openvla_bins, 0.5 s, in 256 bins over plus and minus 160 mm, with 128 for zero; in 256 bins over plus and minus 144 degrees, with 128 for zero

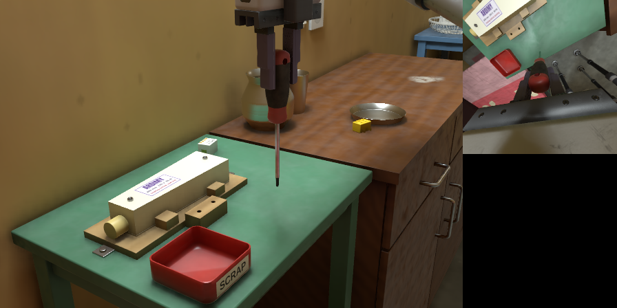R 65 -104 675, 4 92 39, 78 -27 57, 31. Base. Camera 1179, -3 -92 -39

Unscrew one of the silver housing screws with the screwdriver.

85 100 171 130 169 145 50 128 128 128
